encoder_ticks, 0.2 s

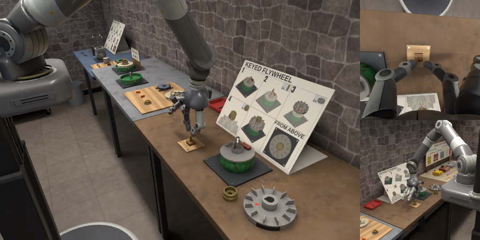R joints 37 55 30 104 -46 46 -92, 542 -99 79, -13 9 -99, -2 99 10, 17, tips 0 -21 176, 30 125 157, 0 19 178, -30 125 157. Torso joints 901. Base. Camera 135 -928 606, 35 81 -47, 90 -43 -6
2473,2672,2387,3228,1525,2573,1004,17,0,-21,176,30,125,157,0,19,178,-30,125,157,901,0,0,2048

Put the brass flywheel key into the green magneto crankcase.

2471,2677,2383,3227,1523,2568,1007,17,0,-21,175,30,125,157,0,19,178,-30,125,157,901,0,0,2048
